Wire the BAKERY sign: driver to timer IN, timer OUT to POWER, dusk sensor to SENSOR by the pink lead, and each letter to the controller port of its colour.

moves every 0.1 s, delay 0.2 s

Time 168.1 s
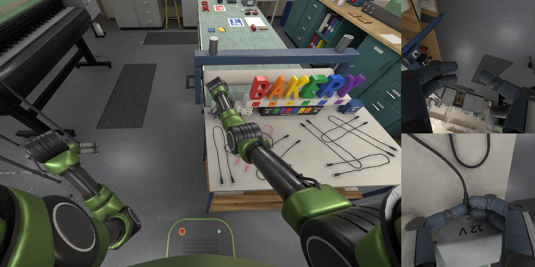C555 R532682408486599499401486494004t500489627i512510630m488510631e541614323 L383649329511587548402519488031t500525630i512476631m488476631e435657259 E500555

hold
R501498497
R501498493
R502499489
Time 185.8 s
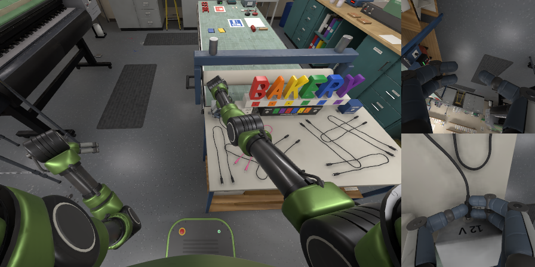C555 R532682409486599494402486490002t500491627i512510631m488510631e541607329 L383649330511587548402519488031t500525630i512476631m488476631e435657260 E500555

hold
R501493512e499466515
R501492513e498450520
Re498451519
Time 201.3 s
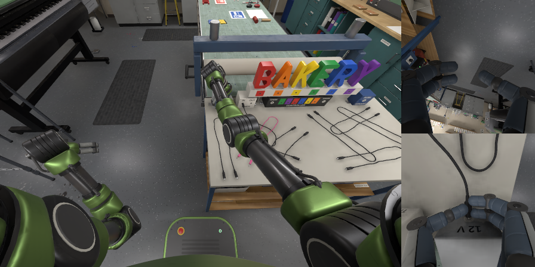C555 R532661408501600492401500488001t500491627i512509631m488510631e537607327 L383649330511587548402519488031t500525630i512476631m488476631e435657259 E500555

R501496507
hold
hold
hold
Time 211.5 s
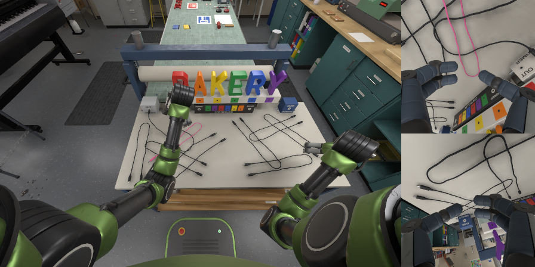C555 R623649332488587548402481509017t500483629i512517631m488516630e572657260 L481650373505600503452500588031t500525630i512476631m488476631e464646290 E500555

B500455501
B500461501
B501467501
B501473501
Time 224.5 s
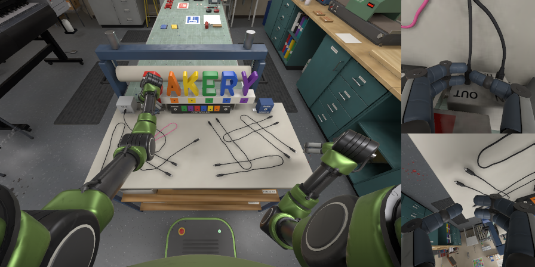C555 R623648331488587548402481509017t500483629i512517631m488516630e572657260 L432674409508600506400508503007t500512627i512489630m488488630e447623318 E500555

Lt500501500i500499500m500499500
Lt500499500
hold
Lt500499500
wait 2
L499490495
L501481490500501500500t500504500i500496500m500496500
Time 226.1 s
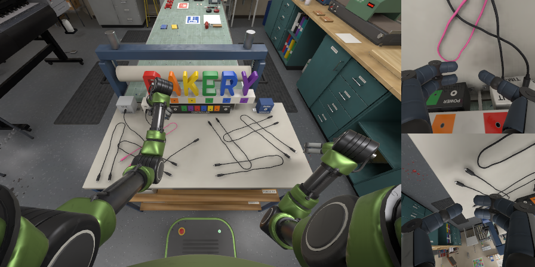C555 R623648331488587548402481509017t500483629i512517631m488516630e572657260 L451665391507600505406505532031t500525630i512476631m488476631e454638304 E500555

L566505455500527502500
L566508455501527502500
L565512457501527501500
L561515459501527501500
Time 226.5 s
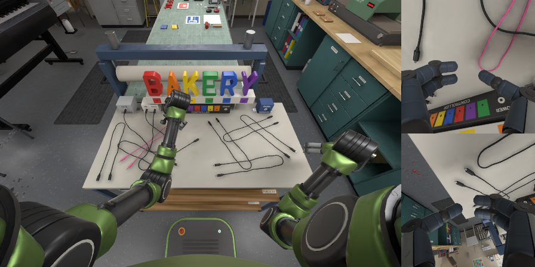C555 R623648331488587548402481509017t500483629i512517631m488516630e572657260 L472666377506600504419502559031t500525630i512476631m488476631e461646291 E500555

L550519467501523501500
L536520475501518501500
L521516485500511500500
hold
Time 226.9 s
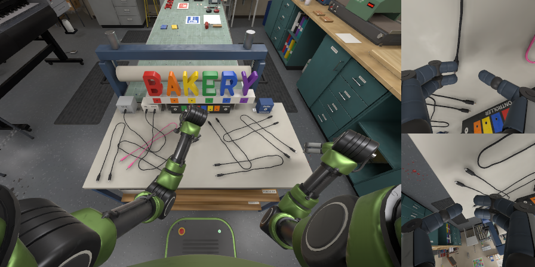C555 R623649332488587548402481509017t500483629i512517631m488516630e572657260 L490670366505600504436500577031t500525630i512476631m488476631e465651279 E500555

hold
hold
hold
hold
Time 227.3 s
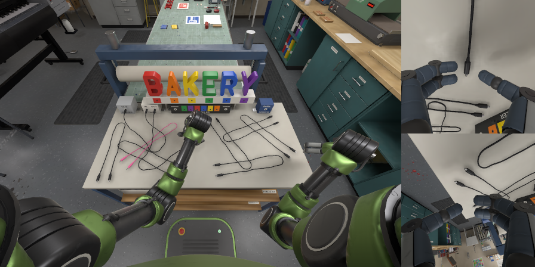C555 R623649332488587548402481509017t500483629i512517631m488516630e572657260 L495675363505600503444500583031t500525630i512476631m488476631e465652276 E500555

L501508500501501500500t500494500i500505500m500505500
L503517501501502500500
L503521500i500505500m500505500
L502519500t500498499i500502500m500502500
L500514499i500502500m500501500
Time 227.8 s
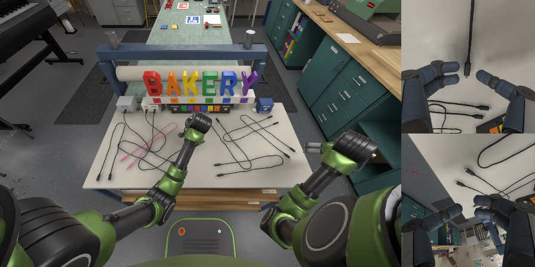C555 R623649332488587548402481509017t500483629i512517631m488516630e572657260 L496678363505600504445500584023t500520630i512480631m488480631e465653275 E500555

L499510499i500501500
L499507498
L499506498
L499507498t500501501
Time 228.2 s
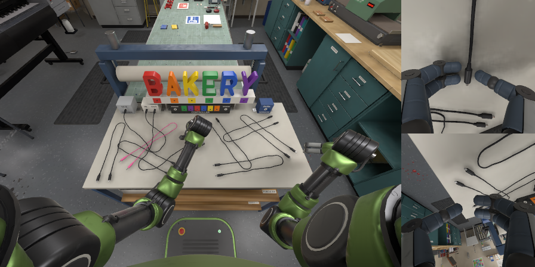C555 R623649332488587548402481509017t500483629i512517631m488516630e572657260 L496682363505600504446500584020t500519629i512482630m488481631e464653274 E500555

L499508498
Lt500501502
hold
Lt500501503
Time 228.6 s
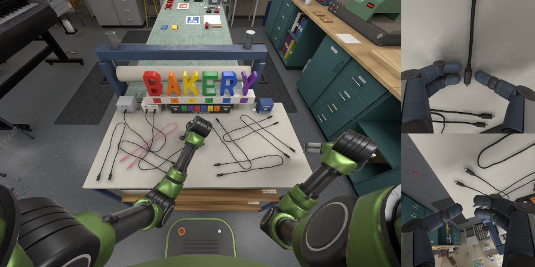C555 R623649332488587548402481509017t500483629i512517631m488516630e572657261 L496683364505600505446499584019t500518628i512482630m488482631e464654274 E500555

Li500499502
Lt500502503
Lt500502504
Lt500503504i500499502
hold
L499508497t500498502i500503501m500504500
Lt500496501i500504501m500505500
Li500505501m500505500
Lt500496501i500504501m500505500
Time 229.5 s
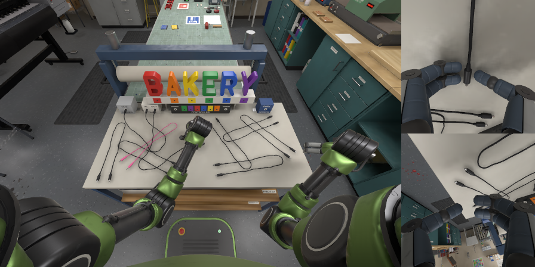C555 R623649332488587548402481509017t500483629i512517631m488516630e572657261 L496682364505600505446498584017t500517629i512483630m488483631e464654274 E500555

Lt500497501i500504501m500505500
Lt500497502i500504501m500505500
Lt500502502i500499501m500501500
Lt500499500i500501500m500502499
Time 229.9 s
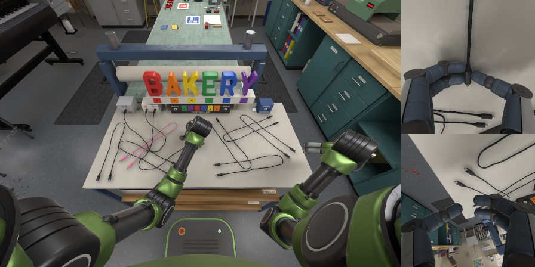C555 R623649332488587548402481509017t500483629i512517631m488516630e572657261 L496683364505600505446499584007t500513628i512488630m488488631e464654274 E500555

Lt500497499i500502499m500504498
Lt500495498i500503499m500505497
hold
hold
L498506498499500500500
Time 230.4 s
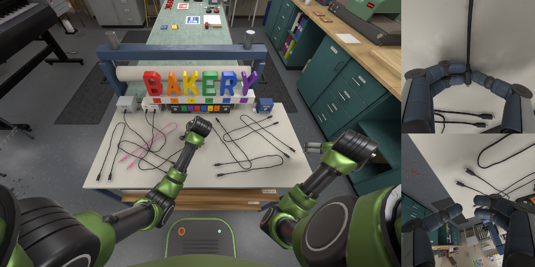C555 R623649332488587548402481509017t500483629i512517631m488516630e572657261 L496683364505600505446499584006t500512627i512489629m488489630e464654274 E500555

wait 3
L499503498t500497500i500502500m500504499
L499501499t500498500m500503499
L499498499i500501501
L499496499t500499501
L499495499m500503499
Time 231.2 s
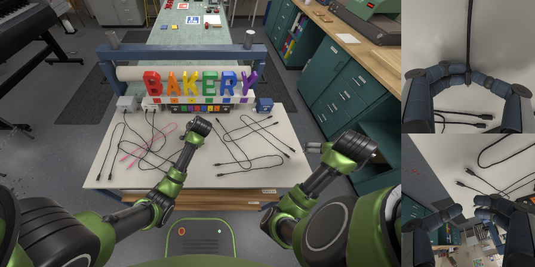C555 R623649332488587548402481509017t500483629i512517631m488516630e572657261 L496683363505600504446499584005t500512627i512489629m488489630e464653274 E500555

hold
Lt500497499i500502499
hold
hold
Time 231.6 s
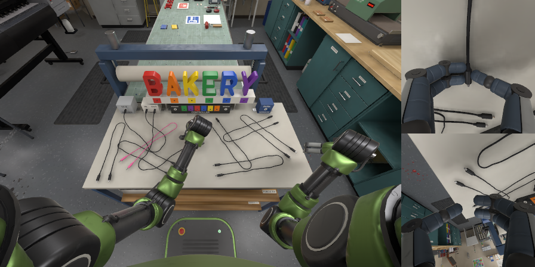C555 R623648332488587548402481509017t500483629i512517631m488516630e572657260 L496682363505600503446500584007t500513629i512489630m488489631e464653274 E500555

hold
Lt500492495i500506497m500507497
Lt500485489i500512493m500512493
Lt500480483i500517489m500517489
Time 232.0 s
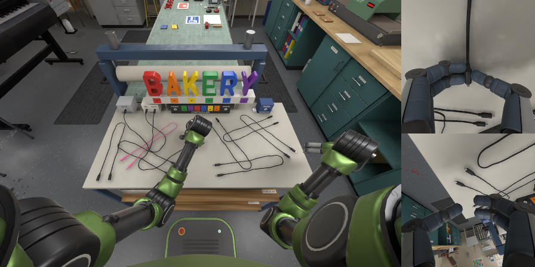C555 R623648332488587548402481509017t500483629i512517631m488516630e572657260 L496682363505600503446500584006t500512629i512489630m488489631e464653274 E500555

Li500516490m500518489
Lt500483487
Lt500485490i500515491m500517490
Lt500484489m500518489
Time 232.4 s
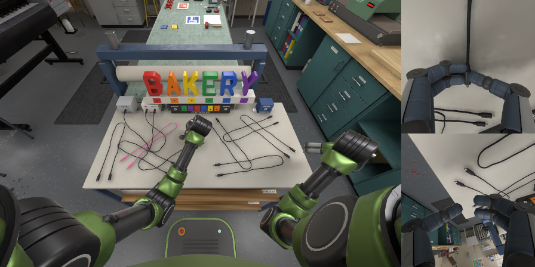C555 R623648332488587548402481509017t500483629i512517631m488516630e572657260 L496682363505600503446500584002t500508625i512490630m488489630e464653274 E500555

Li500516490
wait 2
L499496500
L499492500
L499485500
L498480500500499500500
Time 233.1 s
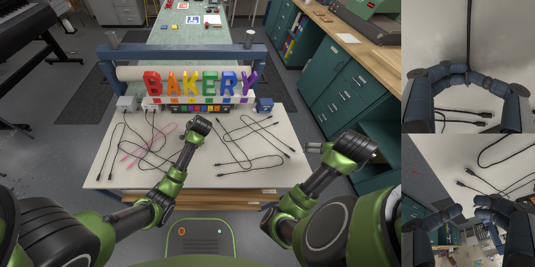C555 R623649332488587548402481509017t500483629i512517631m488516630e572657260 L496681363505600503446500584002t500508625i512490630m488489631e464653274 E500555

L492474505499492498500
L482470512497483497500
L468471524495472495500
L455476534493463494500
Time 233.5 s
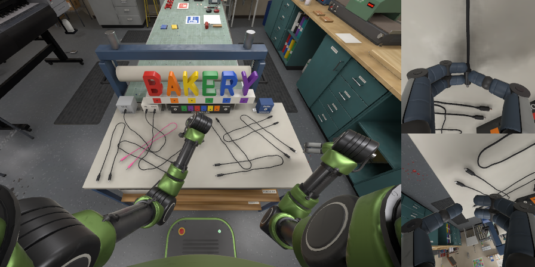C555 R623649332488587548402481509017t500483629i512517631m488516630e572657260 L496676364505600503444500583002t500508625i512490630m488489631e465652276 E500555

L447484543492458493500
L442492549491456493500
L442501553491455493500
L446507555492457493500
